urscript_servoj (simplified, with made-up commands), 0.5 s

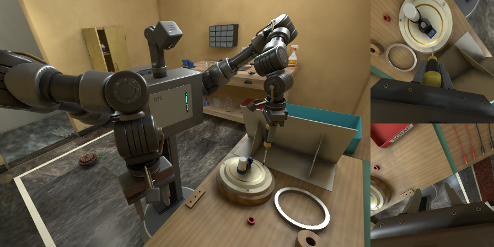R joints 133 34 -122 110 -72 30 -19, 490 -271 248, 0 0 -100, 0 -100 0, 56. L joints 135 30 -125 118 -64 29 -141, 465 237 231, 0 0 -100, -73 69 0, 29. Torso joints 690. Base. Camera 787 -345 634, -75 46 -48, 56 83 -7
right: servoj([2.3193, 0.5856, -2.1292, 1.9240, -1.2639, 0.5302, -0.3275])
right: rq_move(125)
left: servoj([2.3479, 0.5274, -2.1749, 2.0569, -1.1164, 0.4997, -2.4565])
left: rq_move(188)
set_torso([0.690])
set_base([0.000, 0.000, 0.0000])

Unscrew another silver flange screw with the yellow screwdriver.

right: servoj([2.3205, 0.5843, -2.1291, 1.9219, -1.2649, 0.5319, -0.3288])
left: servoj([2.3091, 0.5440, -2.1199, 2.0574, -1.1740, 0.4838, -1.6216])
left: rq_move(255)
set_torso([0.689])
set_base([0.000, 0.000, -0.0002])
